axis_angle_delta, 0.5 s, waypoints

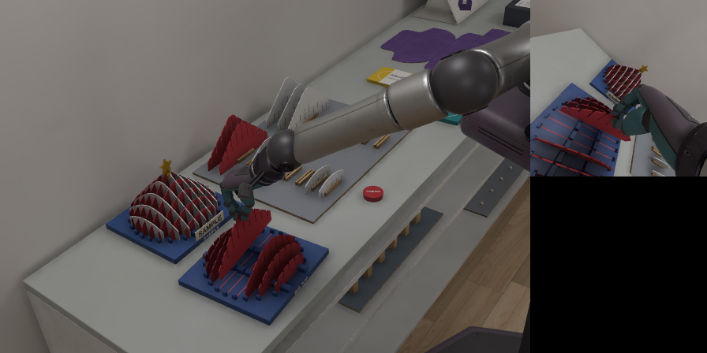R 335 582 147, 9 -3 -100, 90 43 7, 0, tips 14 39 125, 24 52 125, 6 53 125, -10 41 61, -22 41 55. Base. Camera -657 1034 997, 73 -38 -57, -51 -86 -7

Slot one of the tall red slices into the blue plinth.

position: -0.2 0.0 -1.2; rotation: 0.56 0.34 -0.76 2.1; thumb: 0.1 0.6 -0.2; index: -0.1 -0.3 -0.1; middle: 0.0 -0.3 -0.1; ring: 0.0 0.0 0.0; little: 0.0 0.0 0.0
base: 0.0 0.0 0.0
